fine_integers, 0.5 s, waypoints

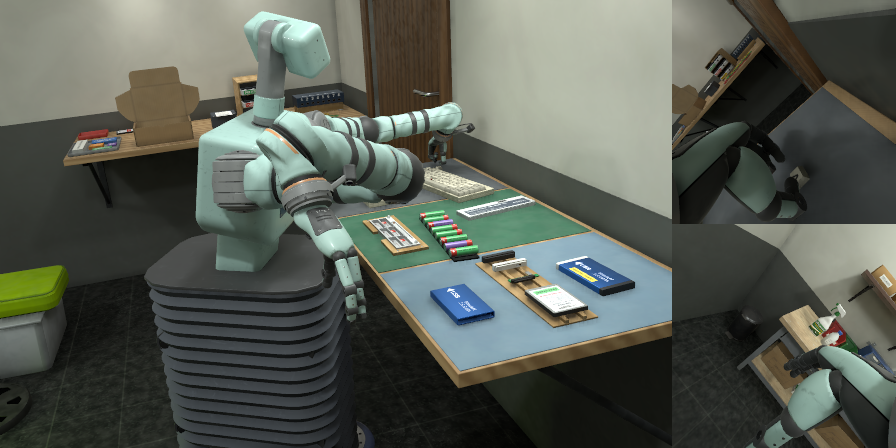R 380 -589 1053, 0 0 -100, 60 -80 0, 81, tips 13 -10 103, 18 89 104, 3 90 105. L 352 773 839, 0 0 -100, 63 -78 0, 12, tips 14 -22 90, 14 -57 91, 6 -36 62. Base. Camera 582 -1276 1413, -26 90 -35, 96 25 -9
37954,-58942,105265,29812,9869,26,8060,1265,-1034,10330,1780,8900,10427,341,8964,10528,35233,77250,83915,29597,10463,37,1237,1399,-2183,9048,1424,-5711,9135,551,-3648,6217,0,0,0

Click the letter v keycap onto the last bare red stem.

37967,-58967,105242,29817,9871,40,8060,1258,-1031,10331,1785,8896,10429,337,8960,10529,35270,77289,82426,29603,10455,40,334,1514,-2682,9051,1496,-4821,9142,551,-3650,6182,2,-10,0
